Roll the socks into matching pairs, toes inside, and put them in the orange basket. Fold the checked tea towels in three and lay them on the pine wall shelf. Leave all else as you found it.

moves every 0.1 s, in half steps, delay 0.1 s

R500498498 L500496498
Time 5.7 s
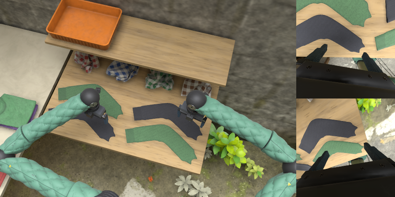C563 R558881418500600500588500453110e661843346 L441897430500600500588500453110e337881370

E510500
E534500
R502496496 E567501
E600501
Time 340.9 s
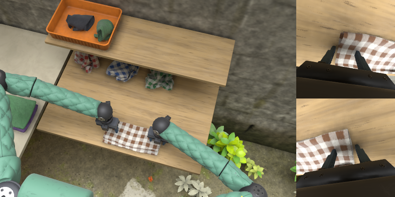C563 R519923406494600502596507473058e615861320 L457923423507600498596493472060e336824439

R500500500 L499500498
R498502501 L499502498
R498504499 L498504499
R498502499 L498504499
R498502499 L498504499
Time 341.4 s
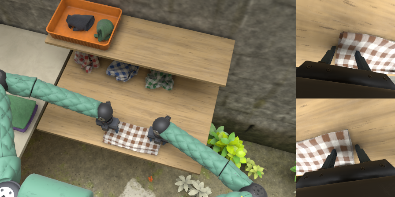C563 R519924406494600502596507473058e615861320 L458923423507600498596493472060e336825439

R498504499500500500493 L499504498502500499491
R494504500 L503504497
R490504501500500500485 L507504496499500498482
R486502502 L509504495
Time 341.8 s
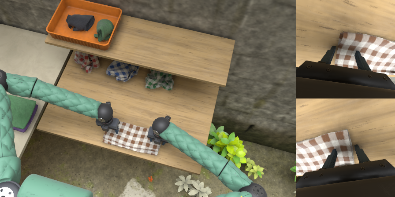C563 R519924406494600502596506473051e615861320 L458924423506600499596494472062e337825439

R486502502501500502490 L511502496499500498490
R486502502 L511502496
R486502502501500502490 L511500495499500496490
R486502502 L511500495499500496490
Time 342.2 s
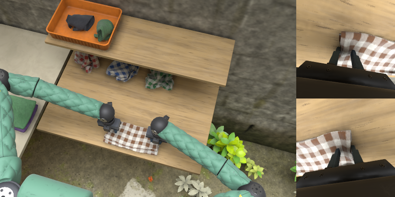C563 R517924407494600502596506473034e614862322 L459924422506600498596494472034e339825440

R488500502500500500490 L507500496499500498492
R488502502500500500490 L509502495
R488502502500500500494 L509502495500500500490
R488502502 L509502495500500500492
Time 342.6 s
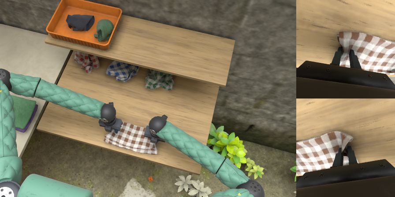C563 R515924408494600502596507473015e613863324 L461924422507600498596493472024e341826440

R488502502500500500492 L507502496500500500493
R488502502500502500494 L506502494500500500494
R488502502 L506502494500500500495
hold
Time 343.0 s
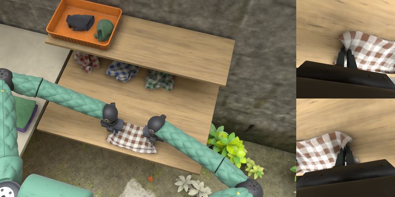C563 R513924408493600502596507473006e612864325 L464924421507600498596493472008e343826441

hold
hold
R498502499499500498490
hold
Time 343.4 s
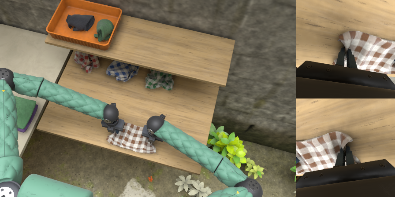C563 R512924409493600502596507472005e612864326 L465924421507600498596493472008e344827441

hold
hold
R503490497 L496492499
R508476498 L494478502
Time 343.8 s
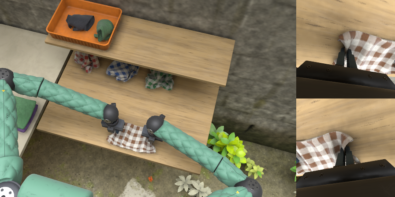C563 R512924409494600502596507472004e611864326 L465924421507600498596493472008e344827441

R513458500 L495458504
R513446502 L495444506
R514438504 L499436509e493470498
R512438507 L501440510e498470499
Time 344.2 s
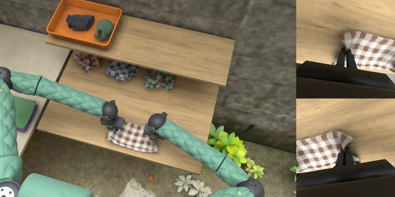C563 R514917409494600502596507472004e613861325 L464917422507600498596493472007e341823441

R512438513 L507438515e502470499
R510442514 L508442514e506474500
R508450512 L510450512
R503462510 L507464508
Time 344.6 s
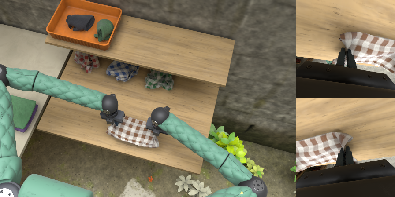C563 R517905411494600502596507472004e614855326 L465905425507600498596493472007e341816440

R499482504 L503482503
hold
L498496499
hold
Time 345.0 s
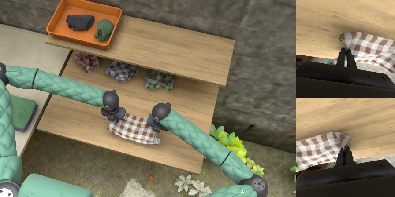C563 R518900413494600502596506472004e614853327 L467900426507600498596493472007e341813440

hold
hold
R504478499 L504480501
R511458503 L511460503
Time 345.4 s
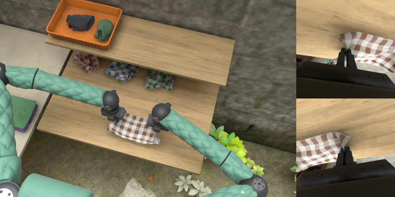C563 R518900413494600502596506472004e614853327 L467900426507600498596493472007e341813440

R521434506 L519436507
R525420507e506464505 L524420509e521464502
R528410508e506458505 L529410512e527456500
R528408510e504462505 L531408512e529460499
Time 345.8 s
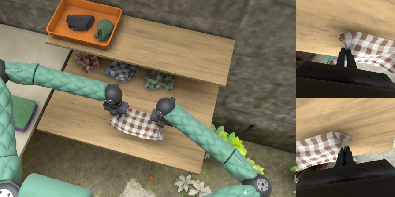C563 R523886414494600502596507472004e616848326 L471886429507600498596493472007e344807440

R531410512e502466506 L531410512e529466499
R531412513 L531412513e532466501
R531412513 L531414513e534466500
R533412513 L531412513502500499500e531466499
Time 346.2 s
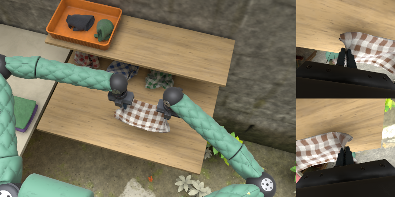C563 R530868417494600502596507472004e617839326 L479868431507600498596493472007e349798439

R533408513502500499500 L533408513e535466498
R533406513504500499500 L533408513504500499500e539464497
R535402512 L536402514e541462496
R536404514504500499500 L536404514504500499500e543464495
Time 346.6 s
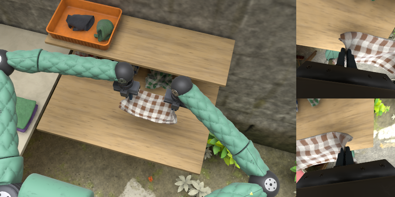C563 R537851420494600503596507472004e618831326 L485851434507600499596493472007e355788438

R536408516e497444505 L536408516e544468495
R537414520503500497500e499438502 L539414517504500499500e546470494
R541420523503500497500e498436499 L541424523e551472495
R541434525504500499500e495450504 L541434525504500499500
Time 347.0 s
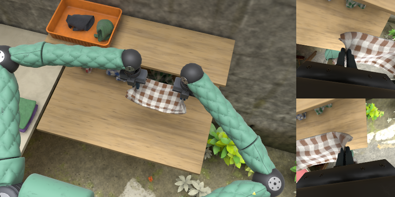C563 R546831424495600506596507472004e618820325 L495830439508600502596493472007e362779436

R548442533504500499500 L546446534506500498500
R553450542506500498500 L552450541
R558456553 L558456553503500497500
R560460561505500496500e485472527 L560460561505500496500
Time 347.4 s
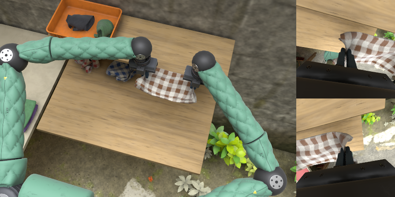C563 R557819432495600508596507473004e617812325 L505819447508600504596493472007e373774435

R560466567e482460531 L562466567
R559470570506500498500e481468533 L561472569506500498500
R557482570506500498500 L557484570506500498500
R555490571505502496500 L555490571506500498500e588518494
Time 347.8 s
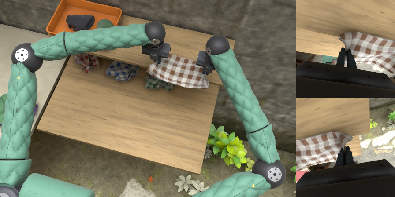C563 R571814447495599510596507473004e615805330 L519814462509599507596493471007e387773434

R552498574505502496500 L554498574e592520493
R552502576 L552504576505500496500e592526493
R551508577504500499500 L551510577e598534491
R549510577 L549512577504500499500e604540485
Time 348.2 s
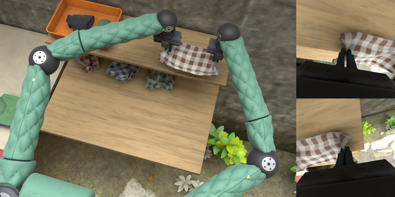C563 R581814461496599512596507472004e610803338 L530814476510599509596493471007e403775433

R545514578505500496500 L545514578504500499500e609542481
R540518578 L542518577506500498500e612546476
R535526573 L535528575e615554473
R529534568 L529536568e618560468
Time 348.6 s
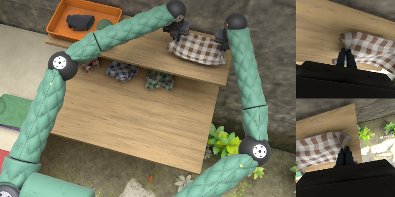C563 R592817478497599514596507473004e603803349 L540817492510599510595493471007e420780430

R521536556 L521536554
R512532538 L511532536
R503516518 L501516516
hold
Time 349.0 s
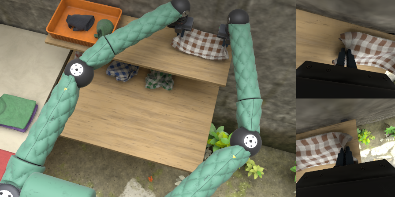C563 R597826491497599515596507473004e597804359 L546825505511599511595493471007e435788426

hold
hold
hold
L498502499
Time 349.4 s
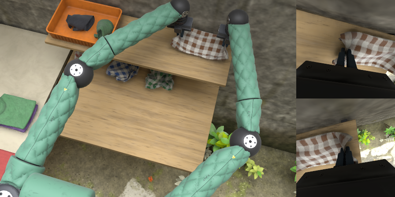C563 R597825490498599515596506473004e597805359 L546825505511599512595493471007e435788426

R496500501
R496498501
hold
hold
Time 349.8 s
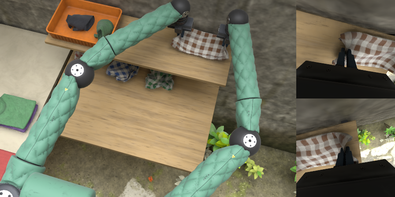C563 R597826491498599515596506473004e596805359 L546826505511599511595493471007e435789426

hold
hold
hold
hold
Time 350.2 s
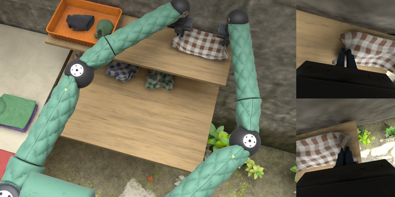C563 R597826491498599515596506473004e596805359 L546826505511599511595493471007e435788426

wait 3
R496498499 L494498495
R496502499 L495502497
R496506499 L494506500
R496506501 L494510500
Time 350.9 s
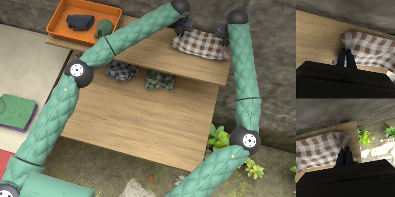C563 R597826491498599515596506473004e596805360 L546826505511599512595493471007e435789426

R496508501 L494510500
R496506501 L496508499
R496506499502500501500 L495506497
R496506499 L495508497
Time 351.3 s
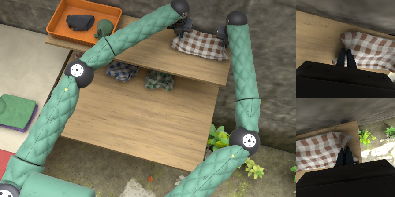C563 R597829492498599515596506473004e596806360 L546829506511599511595493471007e435790427

R498506501 L494508500
R496506501 L496510499
R496508501 L494508500
R496506499 L494508500
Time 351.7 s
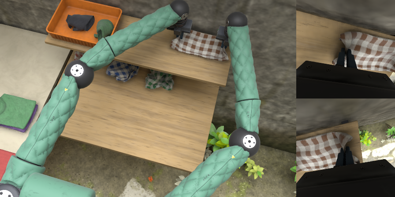C563 R597831492497599516596507473004e597808360 L546831507511599511595493471007e435791427

R496502499
L496500495
hold
hold
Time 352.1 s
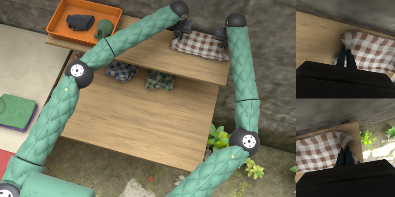C563 R597832493497599516596507473004e597809360 L545832507511599511595493471007e434792428

hold
hold
R497494497
R496492495
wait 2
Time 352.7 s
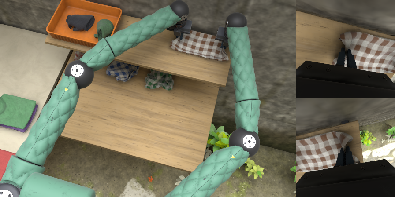C563 R597832493497599516596507473004e597808360 L545832507511599511595493471007e434792428

hold
hold
R496496499500500500510 L495496497500498500506
R496496499500500500506
hold
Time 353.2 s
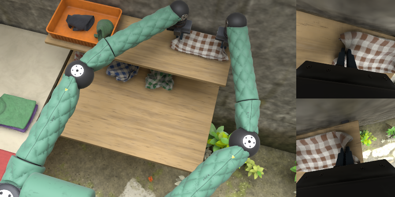C563 R597832493497599516596507473006e597808360 L545832507510599511596493472008e435792427

R497496497 L494498495
R497496497500500500513 L493498496500500500512
R503496495 L489498497
R506496494500500500525 L485496500499500498511
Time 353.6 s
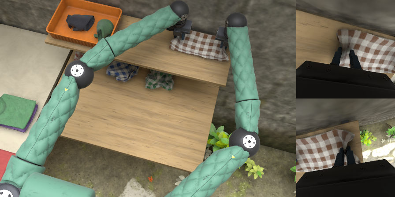C563 R597832493497599516596507473009e597808360 L545832507510599511596493472025e434792428

R510496493 L482496501
R511496495500500500513 L482496501500500500512
R511496495 L482498501
R510496493500500500512 L482498501500500500512
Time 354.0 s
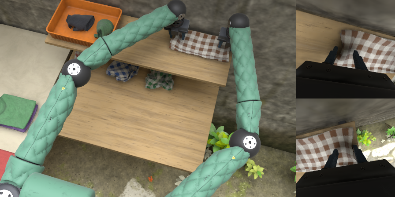C563 R600832492497599516596508473048e597809359 L542832508511599511596493472048e431792429

R512496492 L482496501
R510496493e486500521 L483496499
hold
hold
